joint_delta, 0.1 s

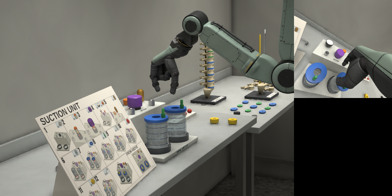R joints 1 -2 128 -13 -90 17, 525 -36 226, 1 -1 -100, 93 -38 2, 30, tips 19 22 148, 20 90 150, 8 52 89, -14 49 79. Torso joints 779. Base. Camera -27 1564 568, 35 -91 -22, -93 -35 -4

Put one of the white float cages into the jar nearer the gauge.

R597530476585512386499t500500500i500501500m500500500r500500499 B500500500
